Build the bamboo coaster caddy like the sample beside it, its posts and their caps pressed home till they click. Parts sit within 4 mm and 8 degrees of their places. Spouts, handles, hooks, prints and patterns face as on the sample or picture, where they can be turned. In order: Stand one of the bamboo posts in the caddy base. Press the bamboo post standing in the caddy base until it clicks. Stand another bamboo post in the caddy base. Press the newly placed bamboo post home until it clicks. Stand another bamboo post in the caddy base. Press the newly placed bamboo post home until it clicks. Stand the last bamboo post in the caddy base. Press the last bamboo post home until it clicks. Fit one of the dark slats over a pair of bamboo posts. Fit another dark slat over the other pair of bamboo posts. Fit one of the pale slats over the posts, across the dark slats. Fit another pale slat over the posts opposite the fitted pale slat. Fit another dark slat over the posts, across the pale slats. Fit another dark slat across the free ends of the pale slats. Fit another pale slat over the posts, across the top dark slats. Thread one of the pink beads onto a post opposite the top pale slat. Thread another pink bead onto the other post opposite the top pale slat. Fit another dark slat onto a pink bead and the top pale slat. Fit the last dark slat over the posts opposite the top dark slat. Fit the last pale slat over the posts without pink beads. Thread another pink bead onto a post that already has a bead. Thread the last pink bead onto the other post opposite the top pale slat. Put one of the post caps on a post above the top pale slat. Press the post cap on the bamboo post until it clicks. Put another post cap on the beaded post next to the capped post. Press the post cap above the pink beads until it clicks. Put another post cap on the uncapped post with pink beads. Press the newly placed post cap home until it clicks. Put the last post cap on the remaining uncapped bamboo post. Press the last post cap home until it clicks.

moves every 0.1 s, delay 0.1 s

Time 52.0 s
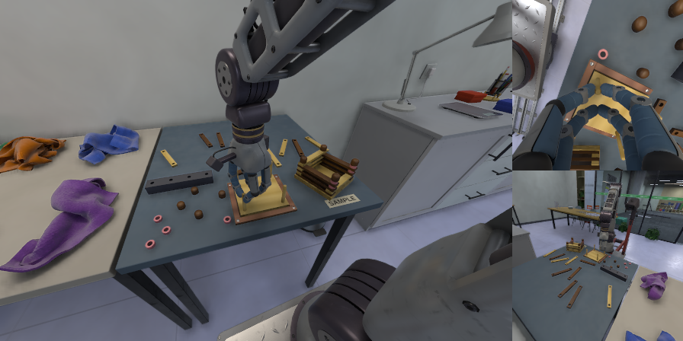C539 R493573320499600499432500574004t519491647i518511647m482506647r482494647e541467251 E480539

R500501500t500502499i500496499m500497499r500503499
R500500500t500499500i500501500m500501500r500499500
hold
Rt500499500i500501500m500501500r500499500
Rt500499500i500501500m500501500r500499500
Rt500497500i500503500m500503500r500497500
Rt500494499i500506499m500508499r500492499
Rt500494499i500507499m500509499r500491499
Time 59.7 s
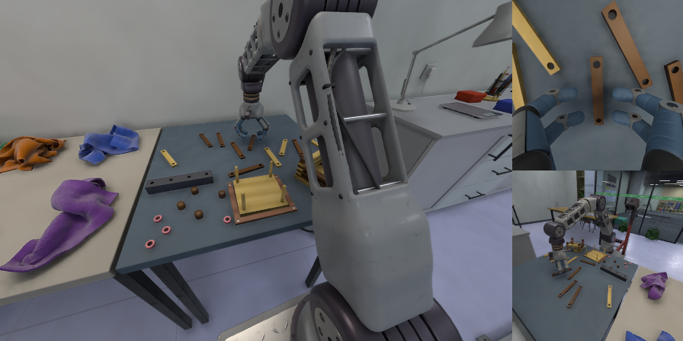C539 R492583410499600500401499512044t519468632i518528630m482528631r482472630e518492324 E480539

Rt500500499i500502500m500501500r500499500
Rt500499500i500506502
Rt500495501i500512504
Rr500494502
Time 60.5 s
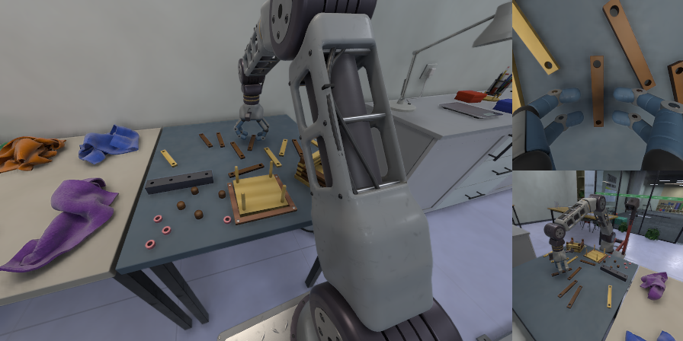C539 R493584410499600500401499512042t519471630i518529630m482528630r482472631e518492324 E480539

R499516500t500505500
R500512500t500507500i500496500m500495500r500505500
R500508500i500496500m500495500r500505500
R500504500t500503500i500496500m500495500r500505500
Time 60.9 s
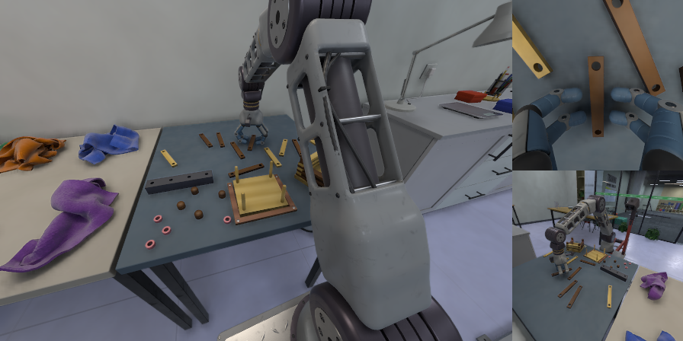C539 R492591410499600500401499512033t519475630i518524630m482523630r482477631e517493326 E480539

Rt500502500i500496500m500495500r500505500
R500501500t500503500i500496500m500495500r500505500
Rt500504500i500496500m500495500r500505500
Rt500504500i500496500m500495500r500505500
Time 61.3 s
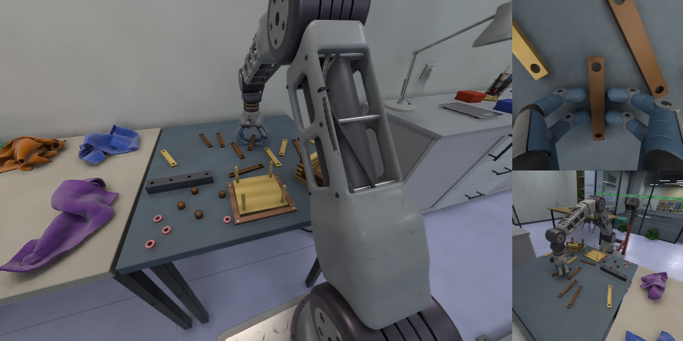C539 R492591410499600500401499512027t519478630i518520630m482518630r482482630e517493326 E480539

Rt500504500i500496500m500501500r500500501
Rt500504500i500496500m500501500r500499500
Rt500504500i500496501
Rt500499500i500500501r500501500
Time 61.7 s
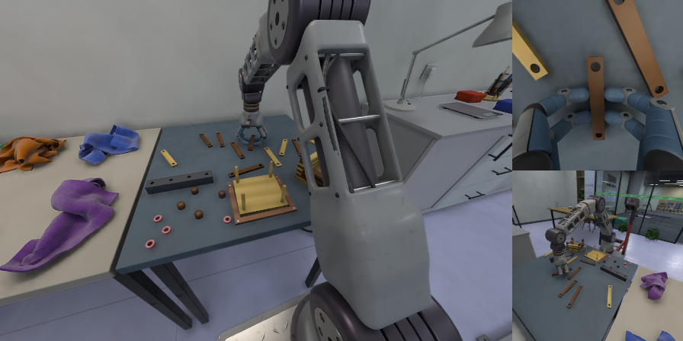C539 R492591410499600500401499512018t519483630i518516630m482517631r482484631e517493326 E480539

Rt500501499i500497498m500495498r500505498
Rt500504497i500493496m500491496r500509496
Rt500506497i500490495m500489495r500511495
hold
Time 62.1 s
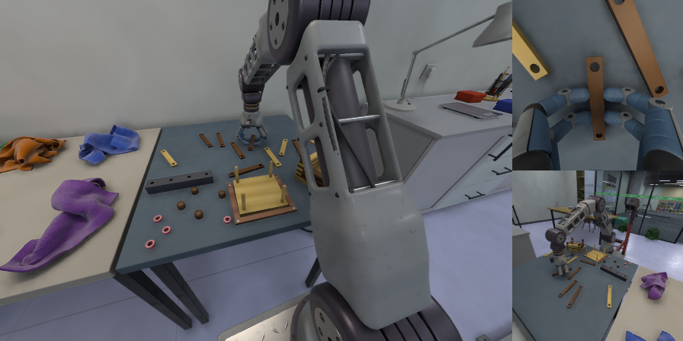C539 R492591410499600500401499512015t519484630i518515630m482515630r482485630e517493326 E480539

Ri500492496m500491496
hold
R500499500
R500493500
R501486498500499500500
R504476489500497500500
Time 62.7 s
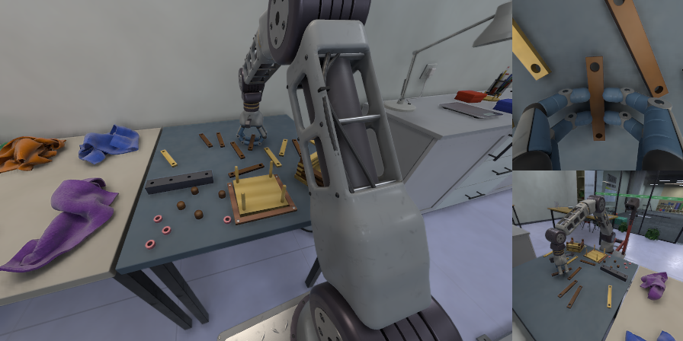C539 R492590410499600500401499512014t519484630i518514629m482515630r482485630e517493326 E480539

R507470478500495500500
R511473467500494500500
R515481458500494500500
R516485454500494500500
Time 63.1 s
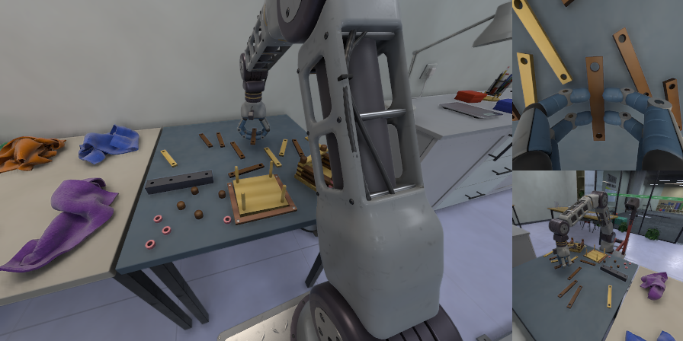C539 R496578399499600500400499504014t519484630i518514629m482515630r482485630e522482311 E480539

R516487454499494500500
R516488454499493500500
R516488453499493499500
R516488453500494499500
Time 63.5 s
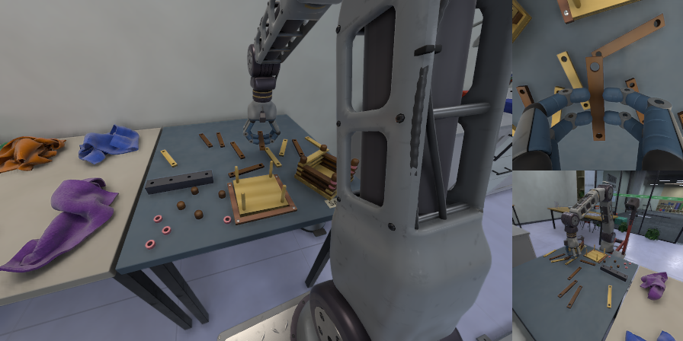C539 R502574381499600500400499496014t519484630i518514629m482515630r482485630e526474297 E480539

R516488454500494500500
R516487454499494500500
R515488453499493500500
R515488453499493500500
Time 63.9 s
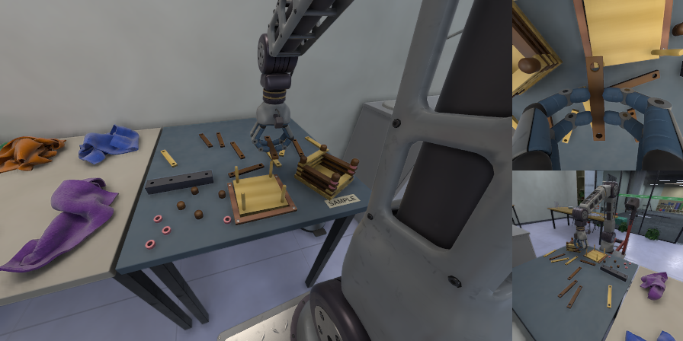C539 R509568361499600501401499486014t519484630i518514629m482515630r482485630e531468277 E480539

R515489456499494500500
R513497463499495500500
R510505473499496499500
R505511486500497499500
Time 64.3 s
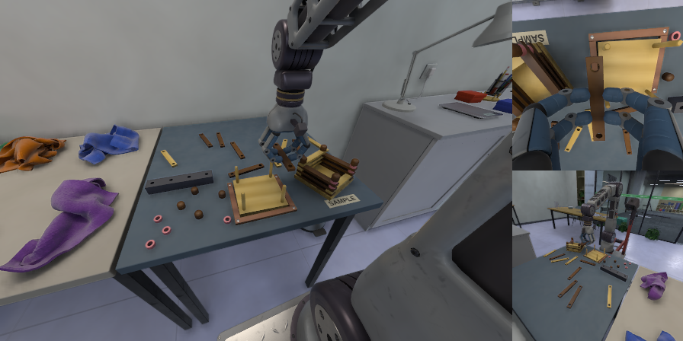C539 R516565342499600500403499477014t519484630i518514629m482515630r482485630e536466257 E480539

R501513495500498500500
R500509500
hold
hold
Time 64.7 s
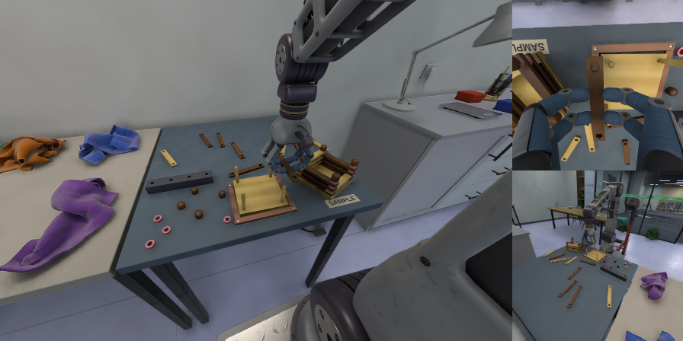C539 R517569338499600500403499474014t519484630i518514629m482515630r482485630e537466255 E480539

R500500500
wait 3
R490504498500502500500
R481507495500504500500
R485508496
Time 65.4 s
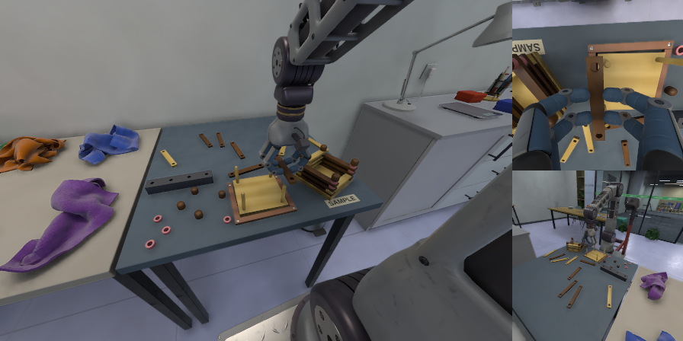C539 R514570338499600500403499476014t519484630i518514629m482515630r482485630e537466255 E480539

R495508499500501500500
R500509500
R500509500
R500505500
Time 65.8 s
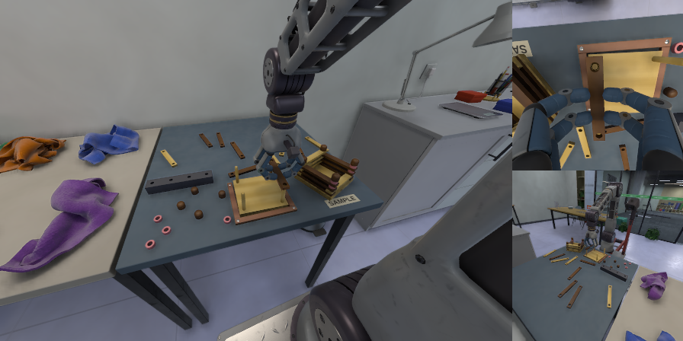C539 R512574337500600500402500478014t519484630i518514629m482515630r482485630e536466257 E480539

hold
hold
R500500500
R500503500t500504498i500494497m500493497r500507497
R500514500t500501499i500498499m500498499r500503499
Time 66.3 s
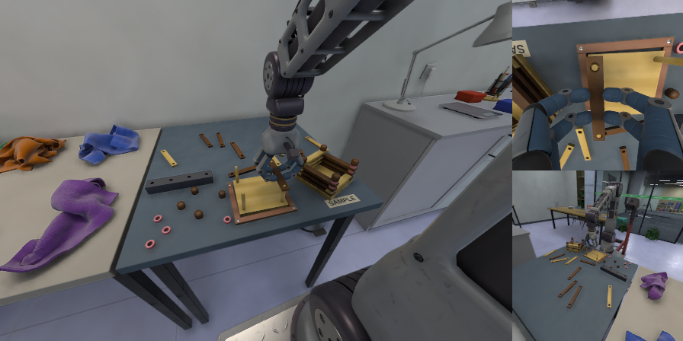C539 R512575337499600500402499478014t519484630i518514629m482515630r482485630e536466258 E480539

R500526500t500499500i500501500m500501500r500500501
R500528500r500499500
R500523500t500499500i500501500
R500515499t500499500m500501500r500499499
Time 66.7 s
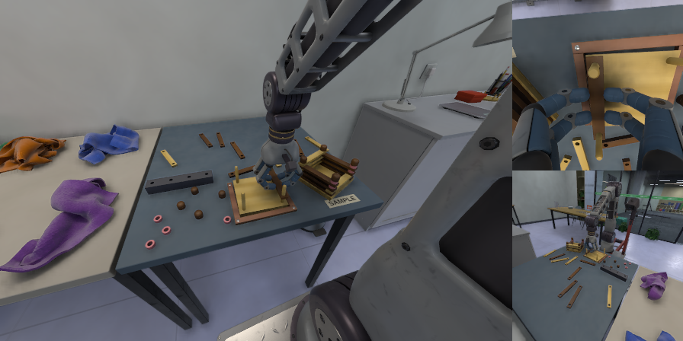C539 R512585337499600500402499478017t519483630i518516630m482517630r482484631e534467265 E480539

R500508500t500497500i500503500m500503500r500497500
Rt500495500i500504500m500505500r500495500
Rt500497500m500504500r500496500
Rm500503500r500496500
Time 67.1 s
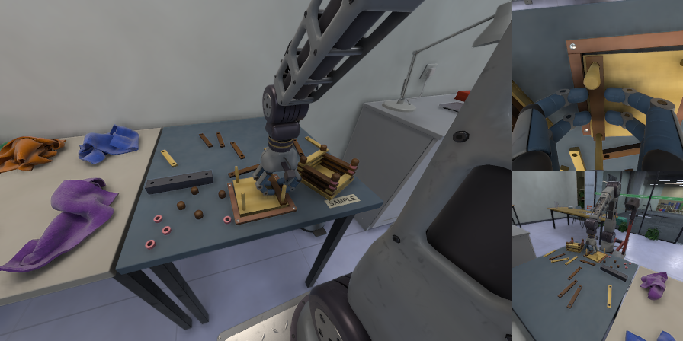C539 R512588337499600500402499478024t519479630i518519630m482520630r482481630e534467266 E480539

Rr500499500
Ri500501500
R500499500t500496500i500506500m500505500r500496500
R500496500t500493501i500511501m500508501r500493501
R500490500i500508501
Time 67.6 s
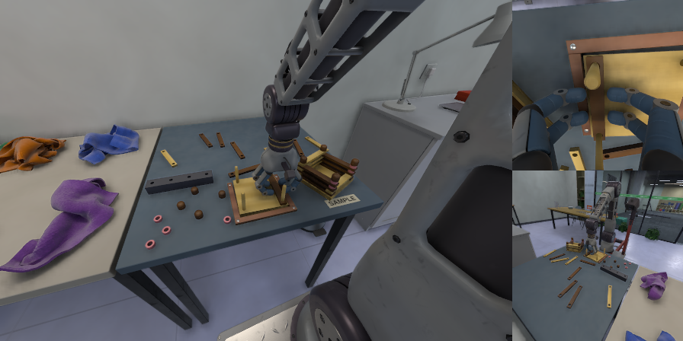C539 R512588337499600500402499478027t519478630i518521630m482522630r482478630e534467266 E480539

R500482500m500504500r500496500
R501469501m500501500
R503460505500501500500
R509464517500502500500
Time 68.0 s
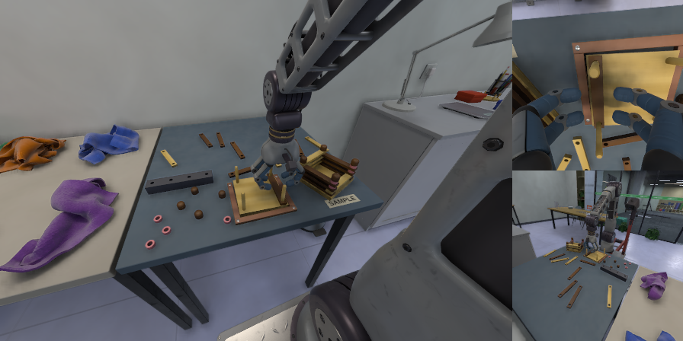C539 R512580337499600500402499478041t519471631i518529631m482528630r482472631e535466261 E480539

R515473530499503500500
R521485540499503500500
R523494544500503500500
R524498545500503499500
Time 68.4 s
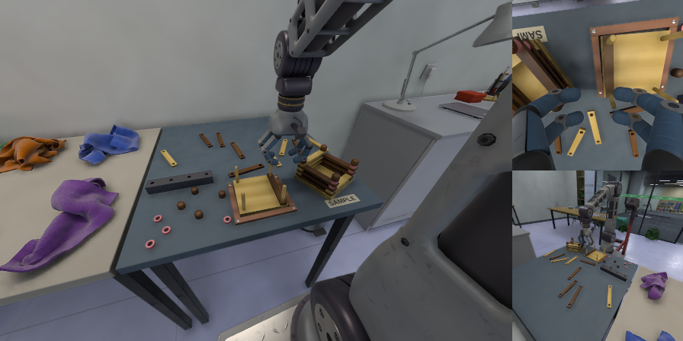C539 R518567349499600500402499482041t519471631i518529631m482528630r482472630e535466264 E480539

R524498545501503499500
R524499545501503500500
R523499545501503500500
R523499545500503500500
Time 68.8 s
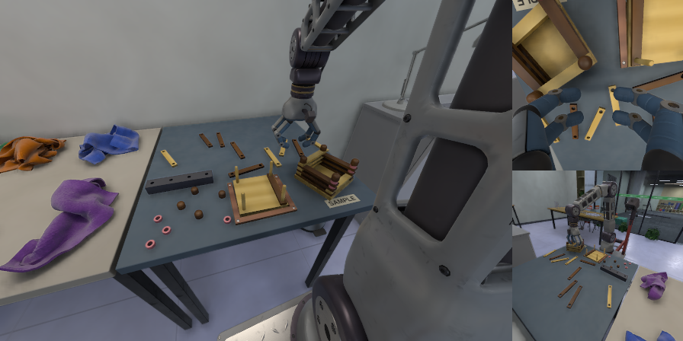C539 R528566369499600500401499486041t519471631i518529631m482528630r482472630e535469281 E480539

R523500544500503499500
R522509540501503499500
R518520534501503500500
R511532521
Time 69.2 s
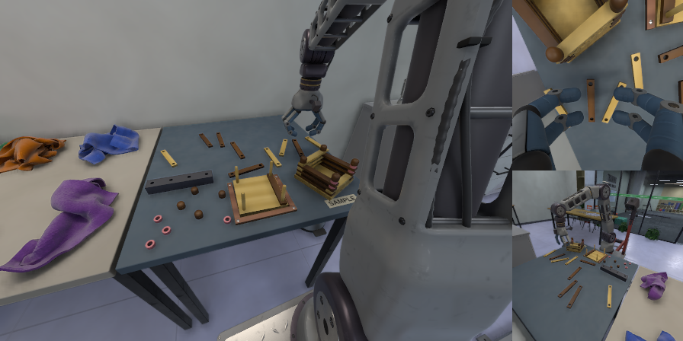C539 R538568387499600500400499490041t519471631i518529631m482528630r482472630e537474298 E480539

R503539508
R500532501501501499500
R500521499
R500510499500500500500
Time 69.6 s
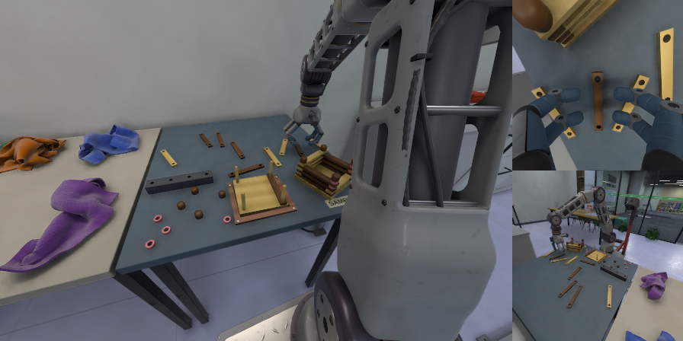C539 R541583393500600500400500493041t519471631i518529631m482528630r482472630e538479308 E480539

hold
hold
hold
hold
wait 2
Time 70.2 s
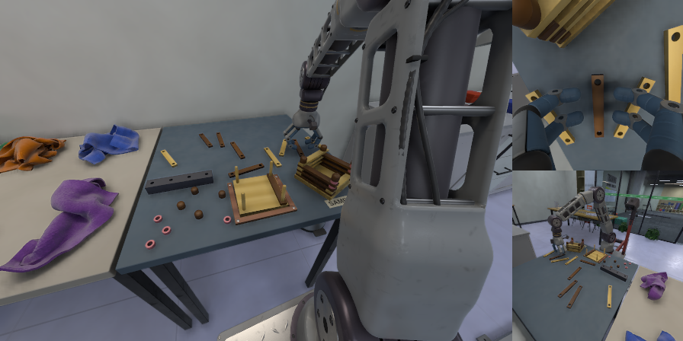C539 R541584393499600500400499493041t519471631i518529631m482528630r482472630e538479309 E480539

R500507500t500505500i500496500m500497500r500503500
R499514500t500506500i500495500m500495500r500505500
R499515500i500495500
R500512500i500495500m500495500r500505500
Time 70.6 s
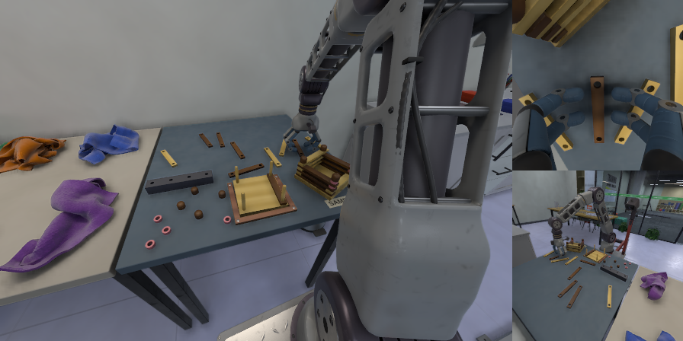C539 R541588393499600500400499493033t519476631i518525631m482525630r482475630e538480310 E480539

R500508500t500501500i500495500m500495500r500505500
R500505500t500501500i500495500m500495500r500505500
Rt500502500i500495500m500495500r500505500
Rt500503500i500495500m500495500r500505500
